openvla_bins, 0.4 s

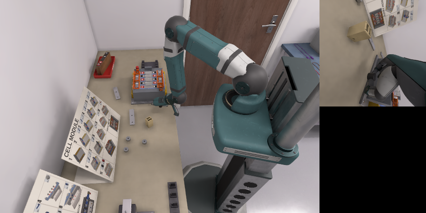R 5 -10 1225, 7 16 98, -99 -8 9, 8, tips 18 30 106, 18 62 108, 6 44 68. Base. Camera 936, -1 -67 -74

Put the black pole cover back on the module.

129 74 111 128 135 136 14 128 128 128 128 128 128 128 128 128 128 128 128
